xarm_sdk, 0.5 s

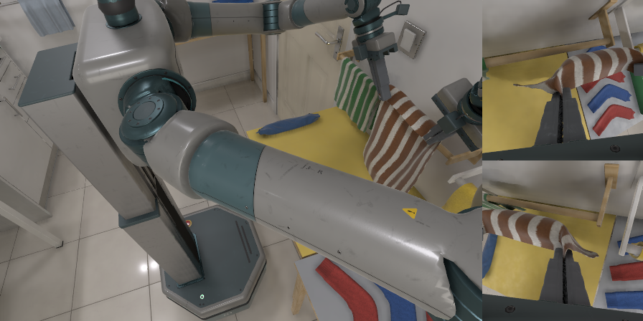R 660 -282 1139, 24 37 -90, 9 -93 -36, 2. L 660 -100 1138, 21 -47 -86, -14 -88 45, 3. Base. Camera 132 -585 1641, 12 63 -77, 95 -30 -9
right.set_servo_cartesian([660.0, -281.7, 1138.6, -158.0, -14.7, -0.4])
right.set_gripper_position(13)
left.set_servo_cartesian([660.1, -99.8, 1137.8, 152.4, -14.7, -1.4])
left.set_gripper_position(17)
base.move(0.0, 0.0, 0.0)

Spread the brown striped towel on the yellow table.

right.set_servo_cartesian([671.4, -283.5, 1098.3, -158.2, -14.9, -0.5])
right.set_gripper_position(11)
left.set_servo_cartesian([672.1, -100.5, 1097.9, 152.4, -14.9, -1.2])
left.set_gripper_position(10)
